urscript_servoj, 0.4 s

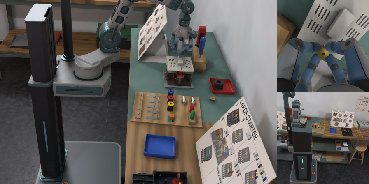R joints -50 46 17 95 0 68 -161, 555 156 143, -1 0 -100, -97 26 1, 21, tips 0 -19 157, 20 0 157, 0 21 158, -20 0 158. Torso joints 579. Base. Camera 216 -1570 1017, 6 83 -55, 100 -3 6
servoj([-0.8675, 0.7950, 0.3016, 1.6605, -0.0074, 1.1882, -2.8022])
rq_move(222)
set_thumb([0.000, -0.019, 0.157])
set_index([0.020, 0.000, 0.157])
set_middle([0.000, 0.021, 0.158])
set_ring([-0.020, 0.000, 0.158])
set_torso([0.579])
set_base([0.000, 0.000, 0.0000])

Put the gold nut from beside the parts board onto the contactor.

servoj([-0.8620, 0.7957, 0.3032, 1.6923, -0.0225, 1.1502, -2.8646])
rq_move(245)
set_thumb([0.000, -0.009, 0.153])
set_index([0.005, 0.001, 0.150])
set_middle([-0.002, 0.004, 0.150])
set_ring([-0.003, 0.001, 0.150])
